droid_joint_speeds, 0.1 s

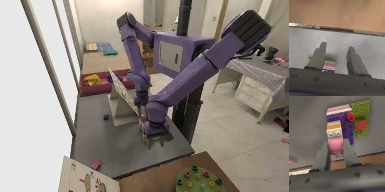R joints 124 -11 45 106 -57 -30 29, 369 86 139, 8 20 -98, -95 32 -1, 30. L joints 137 38 11 115 -52 -47 -57, 438 300 154, 0 0 -100, 95 -32 0, 47. Torso joints 825. Base. Camera 707 629 667, -46 -72 -53, -84 54 0

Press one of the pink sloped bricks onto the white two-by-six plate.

[0.08, 0.06, 0.08, 0.04, 0.09, -0.09, -0.02, 0.78, 0.01, 0.00, -0.01, 0.02, -0.01, 0.01, 0.01, 0.50, 0.001, 0.000, 0.000, 0.00]
